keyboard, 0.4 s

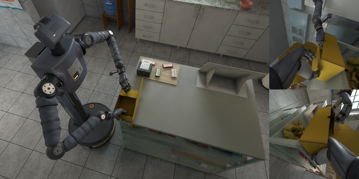R -70 1111 491, 62 74 -25, 36 1 93, 5, tips 14 37 123, 21 57 124, 4 58 125, -12 60 121, -28 59 109. L -48 1046 713, 53 65 -54, 19 54 82, 47, tips 15 -16 124, 21 -79 125, 4 -77 125, -12 -78 122, -28 -80 109. Base. Camera 2002, 1 83 56, 100 -1 0

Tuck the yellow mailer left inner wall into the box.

R> x5 L> d4 f12 s5 i15 e3 j3
